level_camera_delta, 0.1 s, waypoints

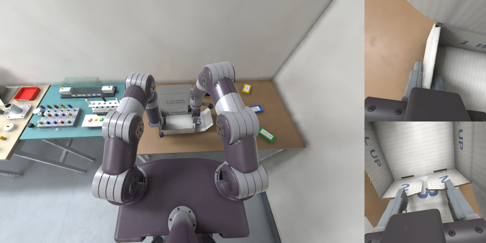R 80 765 475, 1 100 0, -5 0 100, 68. L -151 819 472, -4 86 50, 100 0 8, 14. Base. Camera 850, 0 87 50, 100 0 0

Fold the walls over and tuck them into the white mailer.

R500502502499501499501 L500501503500500500496 B500501500
